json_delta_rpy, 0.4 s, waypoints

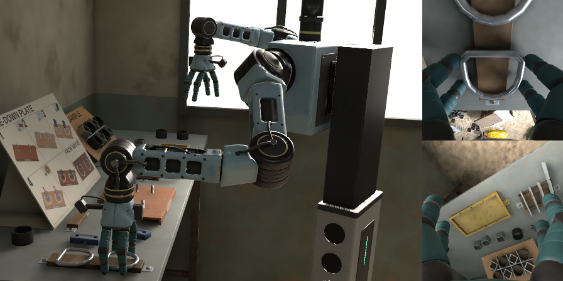R 465 -93 258, 0 0 -100, 0 100 0, 112, tips 19 -66 131, 19 66 131, -19 66 131, -19 -66 131. L 175 608 21, 0 0 -100, 50 -87 0, 71, tips 19 43 131, 19 -44 131, -19 -42 131, -19 41 131. Base. Camera -556 1381 546, 54 -81 -24, -83 -56 4

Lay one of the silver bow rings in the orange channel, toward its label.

{"right": {"position": {"x": 0.1, "y": -0.1, "z": 0.0}}, "left": {"position": {"x": 0.9, "y": -1.4, "z": 29.9}, "grip": 0.51, "thumb": {"thumb_x": 0.0, "thumb_y": -10.5, "thumb_z": -0.7}, "index": {"index_x": 0.0, "index_y": 17.0, "index_z": -1.0}, "middle": {"middle_x": 0.0, "middle_y": 13.7, "middle_z": -1.0}, "ring": {"ring_x": 0.0, "ring_y": -12.9, "ring_z": -1.0}}, "base": {"forward": 0.1, "left": -0.1, "turn_left": 0.0}}
